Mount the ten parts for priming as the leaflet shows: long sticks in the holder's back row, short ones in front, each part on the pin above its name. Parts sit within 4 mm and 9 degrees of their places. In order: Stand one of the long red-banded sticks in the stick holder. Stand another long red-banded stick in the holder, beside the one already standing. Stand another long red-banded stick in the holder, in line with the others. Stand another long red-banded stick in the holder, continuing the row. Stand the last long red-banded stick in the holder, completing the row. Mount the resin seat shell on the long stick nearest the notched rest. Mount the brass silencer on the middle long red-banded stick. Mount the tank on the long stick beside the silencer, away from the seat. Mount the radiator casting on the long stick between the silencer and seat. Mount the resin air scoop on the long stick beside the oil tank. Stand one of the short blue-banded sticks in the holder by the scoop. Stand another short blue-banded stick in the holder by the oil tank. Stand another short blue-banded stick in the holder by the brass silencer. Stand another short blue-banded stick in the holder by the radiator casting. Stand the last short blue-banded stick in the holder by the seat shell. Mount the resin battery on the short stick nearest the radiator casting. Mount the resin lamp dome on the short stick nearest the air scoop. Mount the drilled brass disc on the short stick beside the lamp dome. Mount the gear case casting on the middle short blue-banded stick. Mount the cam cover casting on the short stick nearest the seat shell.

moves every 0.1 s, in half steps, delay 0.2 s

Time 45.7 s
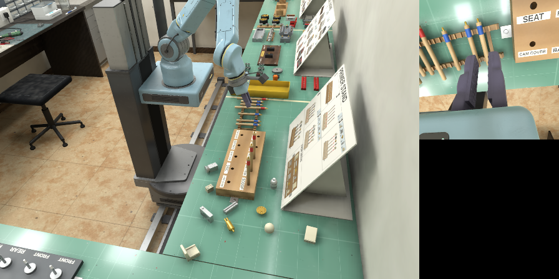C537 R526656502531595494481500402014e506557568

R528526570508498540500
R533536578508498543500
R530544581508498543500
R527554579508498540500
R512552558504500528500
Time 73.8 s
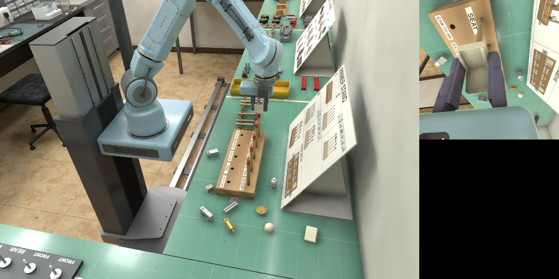C537 R535648480501600500597499477029e483551523

R500500500
hold
R500500500500500500510
R500500500500500500509
R500498500
hold
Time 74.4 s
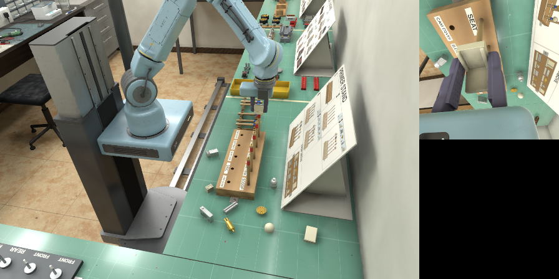C537 R535648480501600500597499477030e483551523

hold
hold
R503498500
R504496498
R504490498
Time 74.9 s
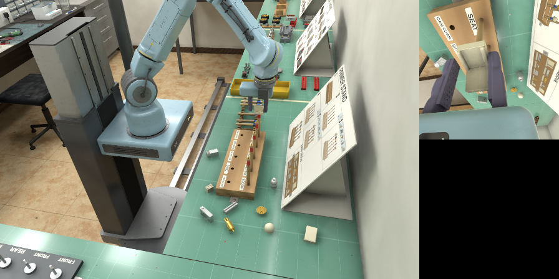C537 R535648480501600500597499477039e483551523

R503480500
R500466500
R495448494500496500500
R487436483500494500500
R469448458502492501500
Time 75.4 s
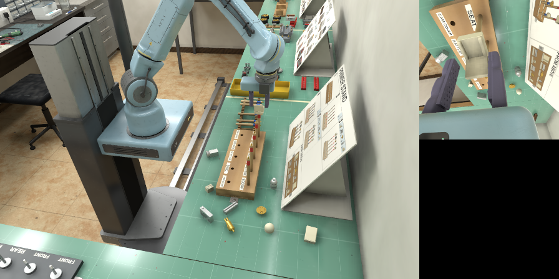C537 R536643480501600500597499477039e481550523

R453472431502488501500e476482465
R444500410500482500500e489490457
R440520399498478499500
R444534397500478500500
R450538402500478500500
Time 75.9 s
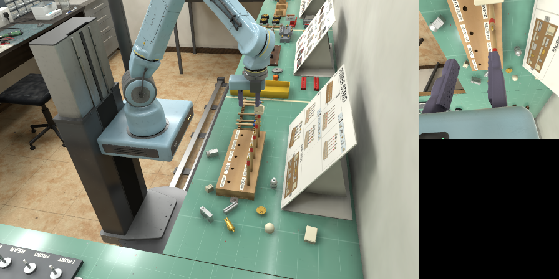C537 R525634463501600501599499490039e474544515

R457542402499478502500
R461544400499476502500
R467548402500476500500
R469550400498476499500
R473552398498476499500
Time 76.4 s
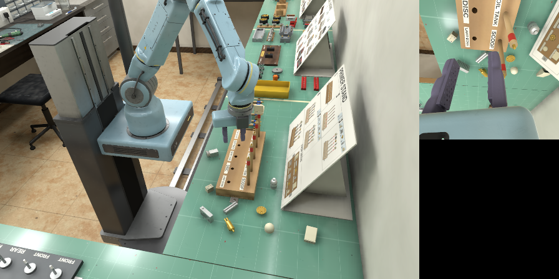C537 R513644437500600501600500510039e479548496

R477554396498476499500
R482558393498478499500
R486562393497480500500
R493566401499482502500e520570415
R497564416500486500500e515568425
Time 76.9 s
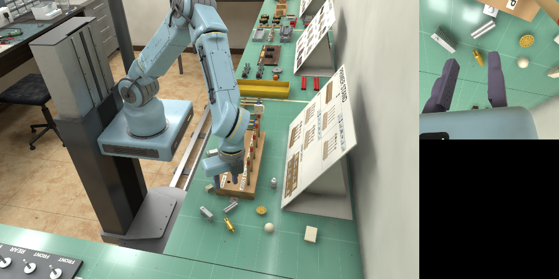C537 R506659409500600500595500532039e485560471

R500554446498490499500e509550447
R502538474e507530473
R503518492498498499500
hold
hold
